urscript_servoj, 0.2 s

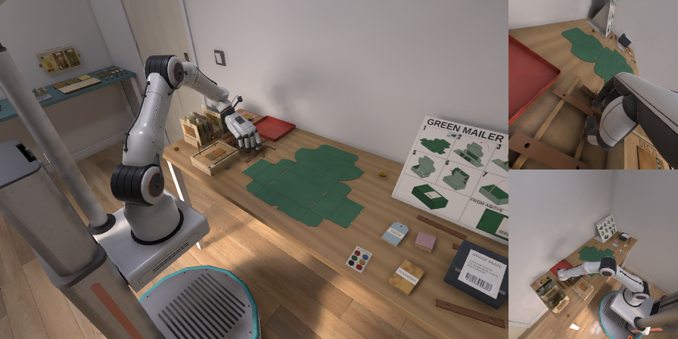R joints -26 44 84 -61 89 108, 637 129 8, 0 -3 -100, -3 -100 3, 15, tips 24 41 154, 24 93 156, 9 62 105, -14 57 94, -31 55 84. Torso joints 477. Base. Camera -144 -701 749, 55 58 -60, 66 -74 -10
servoj([-0.4506, 0.7766, 1.4707, -1.0712, 1.5541, 1.8925])
rq_move(227)
set_thumb([0.024, 0.041, 0.154])
set_index([0.024, 0.093, 0.156])
set_middle([0.009, 0.062, 0.105])
set_ring([-0.014, 0.057, 0.094])
set_little([-0.031, 0.055, 0.084])
set_torso([0.477])
set_base([0.000, 0.000, 0.0000])

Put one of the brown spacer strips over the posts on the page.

servoj([-0.4506, 0.7841, 1.4701, -1.0687, 1.5461, 1.8992])
set_thumb([0.025, 0.041, 0.154])
set_middle([0.008, 0.062, 0.105])
set_little([-0.030, 0.055, 0.084])
